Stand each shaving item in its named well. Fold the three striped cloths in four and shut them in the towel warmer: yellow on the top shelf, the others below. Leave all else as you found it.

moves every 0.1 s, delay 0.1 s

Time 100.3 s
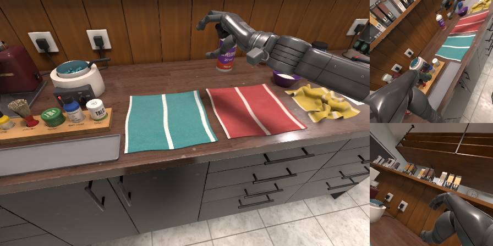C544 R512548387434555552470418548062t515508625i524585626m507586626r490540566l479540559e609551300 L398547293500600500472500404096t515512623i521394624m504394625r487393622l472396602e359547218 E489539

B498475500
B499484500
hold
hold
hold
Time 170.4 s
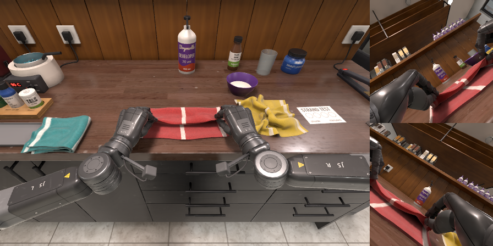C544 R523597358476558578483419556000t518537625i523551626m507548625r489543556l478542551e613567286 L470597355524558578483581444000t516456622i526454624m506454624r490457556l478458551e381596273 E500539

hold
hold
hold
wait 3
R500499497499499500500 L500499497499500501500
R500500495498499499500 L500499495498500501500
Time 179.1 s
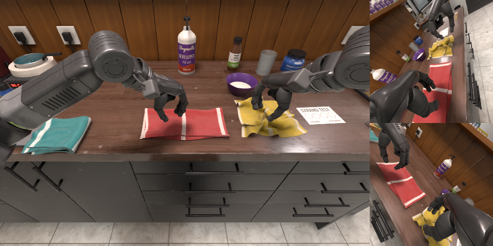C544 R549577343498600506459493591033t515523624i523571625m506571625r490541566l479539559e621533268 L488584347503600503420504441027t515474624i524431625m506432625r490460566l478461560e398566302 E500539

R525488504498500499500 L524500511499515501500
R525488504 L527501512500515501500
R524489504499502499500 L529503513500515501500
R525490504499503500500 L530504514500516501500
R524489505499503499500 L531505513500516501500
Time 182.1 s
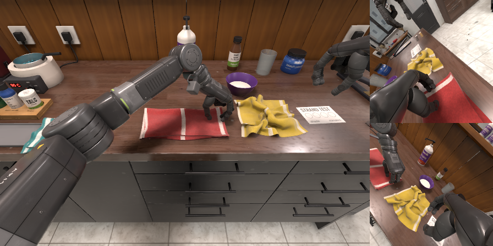C544 R585563350500600500468500595033t515523624i523571625m506571625r490541566l479539559e625536260 L522602363500600500400500499027t515474624i524431625m506432625r490460566l478461560e443568313 E500539

L499502499
L499502499
L499503499
L499503499
L499503499
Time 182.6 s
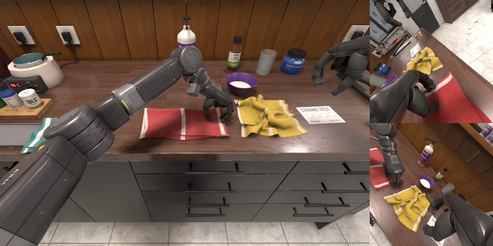C544 R585563350500600500468500595033t515523624i523571625m506571625r490541566l479539559e625536260 L522603363500600500400500499027t515474624i524432625m506432625r490460566l478461560e443569313 E500539

L499503499t500501501i499500501
hold
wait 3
Lt500494500i500506500m500504501
hold
Lt500494500i500507500m500505500
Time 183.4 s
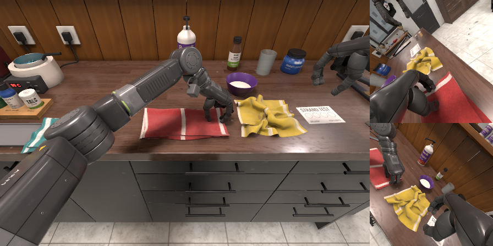C544 R585563350500600500468500595033t515523624i523571625m506571625r490541566l479539559e625536260 L522604364500600500400500499026t515474625i523433626m506433625r490460566l478461560e443569313 E500539

Lt500494500i500507500m500506500
Lt500493499i500507499
Lt500492499i500508499m500506500
L498502499t500492499i500507499m500506499
Lt500498499m500506499
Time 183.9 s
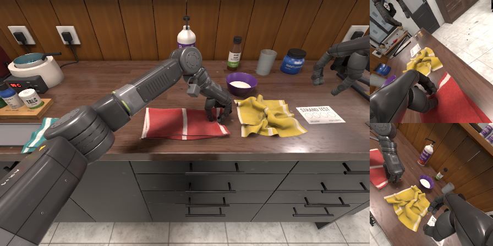C544 R585563350500600500468500595033t515523624i523571625m506571625r490541566l479539559e625536260 L522604364500600500400500499011t515468625i524443626m506440626r490460566l478461560e443569313 E500539

Li500507499m500506499
Lm500506499
Li499506499m500506500
L498503499i499500500m500506500
Lm500506500
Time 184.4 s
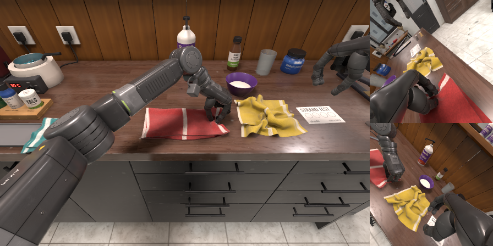C544 R585563350500600500468500595033t515523624i523571625m506571625r490541566l479539559e625536260 L522603364500600500400500499007t514470625i524450626m507446626r490460566l478461560e443569313 E500539

R498499499 Lt501490498i499504499m499504498
Lt502478494i498508497m499508495r500500498l501500498
L498503499t504468488i496513494m498513492r500500497
L498502499t504467487i496514494m498514492r500500497l501500497
Li496515493r500500497
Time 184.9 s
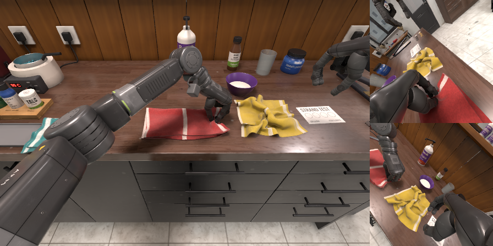C544 R585563350500600500468500595033t515523624i523571625m506571625r490541566l479539559e625536260 L522603364500600500400500499002t514468625i523451625m507450625r490460564l479461558e443569313 E500539

Lr500500497l501500497
Lt505468487i498516493r500500497
L498503500r500500497l500500498
Lm498514492r500499497l500500498
Ll500500498
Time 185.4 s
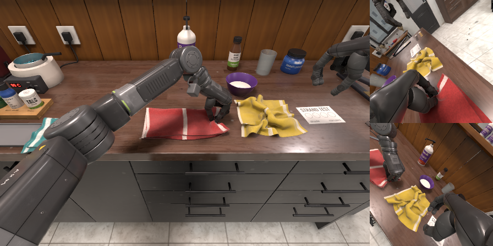C544 R585563350500600500468500595033t515523624i523571625m506571625r490541566l479539559e625536260 L522603364500600500400500499001t514467625i523452625m507450625r490460560l479461555e443569313 E500539

Lr500499498l500499498
hold
L498502499r499499499l500499499
Ll500499499
Lr500499499
Lr500499499l500499499
Lr500499499
Lr500499499
hold
L498498499
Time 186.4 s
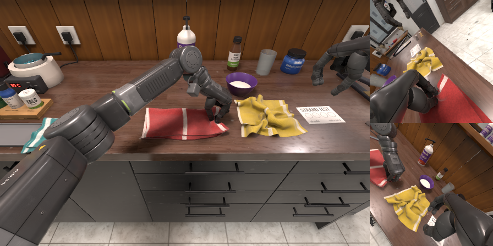C544 R585563350500600500468500595033t515523624i523571625m506571625r490541566l479539559e625536260 L522603364500600500400500499001t514468625i524452625m505450625r490457556l478458551e443569313 E500539

L497494499
L494487499499500499500
L492481498499499497500i495514493
L490480498500499495500
L488484499500500493500
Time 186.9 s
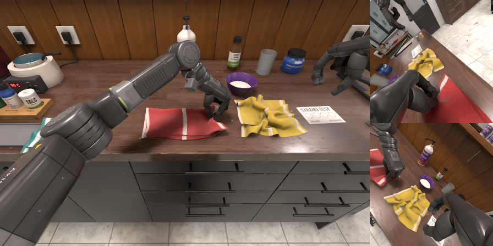C544 R585563350500600500468500595033t515523624i523571625m506571625r490541566l479539559e625536259 L520599363501600499400501499001t514467625i524452625m505450625r490457556l478458551e441567313 E500539

L487488499500500492500
L487489499500500491500
L488488499500500491500
L488488499500500492500
L489489498500500493500
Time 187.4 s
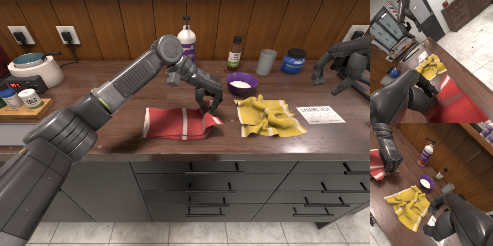C544 R585563350500600500468500595033t515523624i523571625m506571625r490541566l479539559e625536260 L515593363515599500401515498001t514467625i523451625m505450626r490457556l478458551e433570312 E500539

L491491498500500494500
L493493499500500496500
L495495499500500497500
L497497499
hold
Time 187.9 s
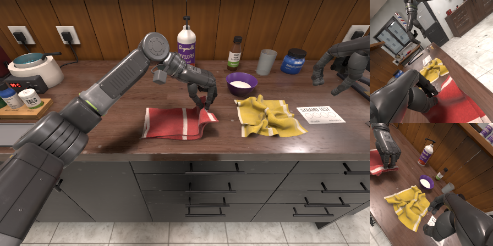C544 R585563350500600500468500595033t515523624i523571625m506571625r490541566l479539559e626536260 L512589363524597500403524498001t514466625i523451625m505450626r490457556l478458551e428572312 E500539

hold
hold
hold
L496498499500500498500
L492496499500500495500
L488494499501500493500
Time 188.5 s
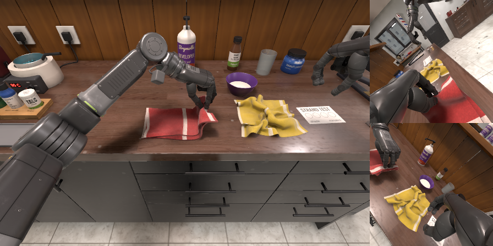C544 R585563350500600500468500595033t515523624i523571625m506571625r490541566l479539559e625536260 L511588363526597500403526498001t514466625i523451625m505450626r490457556l478458551e427573311 E500539

L485493499501500492500
L483492498500501490500
L481491498500501489500
L481491499500500489500e483509493
L481492499500500489500
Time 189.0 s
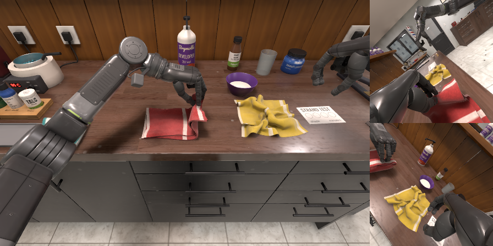C544 R585563350500600500468500595033t515523624i523571625m506571625r490541566l479539559e626536260 L504585363541591500409541499001t514466625i523451625m505450626r490457556l478458551e420578309 E500539

L481493499500500489500
L480496499500500489500
L477499499500500489500i495516493
L476503499500501489500
L475504499500500489500
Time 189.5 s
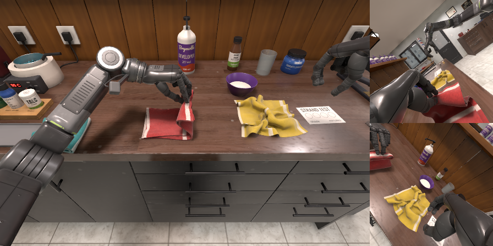C544 R585563350500600500468500595033t515523624i523571625m506571625r490541566l479539559e626536260 L494583363558582501418558499001t514467625i524452625m505450626r490457556l478458551e413585304 E500539

L476506499500500489500t504468486m500515491
L474509499500500490500i494513494
L474513499500501492500
L475517499500500495500m499514492
L478520498500500497500i495514493
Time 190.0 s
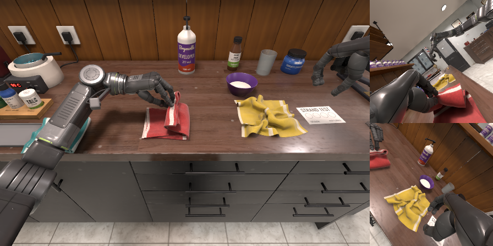C544 R585563350500600500468500595033t515523624i523571625m506571625r490541566l479539559e626536260 L483587363570571501429570499000t514467625i524452625m505451625r490457556l478458551e408594298 E500539

L481519498
L484516499
L489511499
L492507499
L495503499
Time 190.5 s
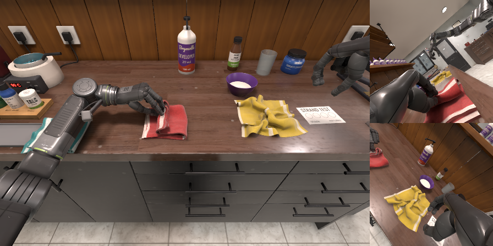C544 R585563350500600500468500595033t515523624i523571625m506571625r490541566l479539559e626536260 L475596363572570501430572499000t514467625i523451625m507451626r490457556l478458551e405598294 E500539

hold
hold
hold
L497499498e496498499
L495500498500500499500
L495500498
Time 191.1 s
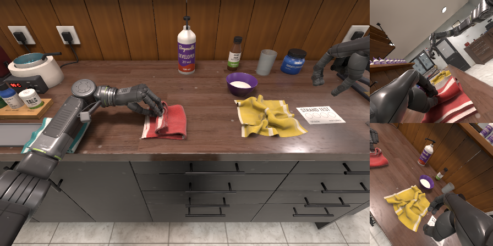C544 R585563350500600500468500595033t515523624i523571625m506571625r490541566l479539559e626536260 L474596363571570501430571499000t514467625i523451625m507451626r490457556l478458551e404598294 E500539

hold
hold
hold
Lt504471488i496512494m498511493r500500501l500500501
Lt502486495i500499499m499498497r500502503l501501503
Lt501504499i502484501m500484500r500502506l501502507
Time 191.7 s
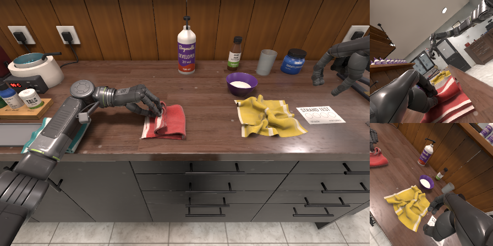C544 R585563350500600500468500595033t515523624i523571625m506571625r490541566l479539559e626536260 L473597363572569501431572499001t513466625i521450625m505450625r490457556l478458551e404598293 E500539

Lt502511500i502480501m502480500r500502508l500501505
Lt501515500i500481499m501482500l500501503
Lt500510500i500491499m500491500r500500504l500500502
Lt500503500m500498500
Li500501500
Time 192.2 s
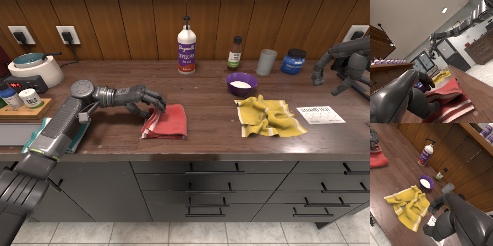C544 R585563350500600500468500595033t515523624i523571625m506571625r490541566l479539559e626536260 L473597363572569501431572499035t515478624i524428625m506428625r490460565l478460558e404598293 E500539

Ll501500501
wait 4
Ll500501501
hold
L499499499501500501500
L499499498501500503500
L499498497500500505500
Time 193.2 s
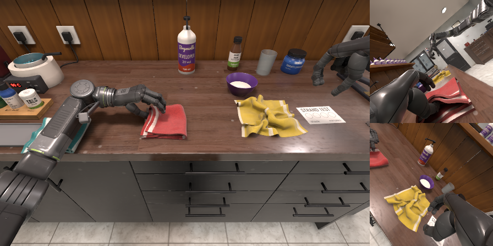C544 R585563350500600500468500595033t515523624i523571625m506571625r490541566l479539559e626536260 L473597363571570501430571500034t515478624i524429625m506429625r490460566l479461560e404598293 E500539

L498498496500500507500
L498498496500500508500
L499498496500500510500
L499498495500500510500
L498498495500500511500
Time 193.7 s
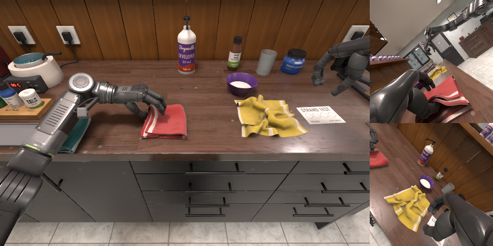C544 R585563350500600500468500595033t515523624i523571625m506571625r490541566l479539559e626536260 L472597361561579501421561499034t515478624i524429625m506429625r490460566l479461560e401594294 E500539

L497499495500500511500
L497499496500500510500
L496500497500500510500
L495500497500500510500
L495500496500500510500
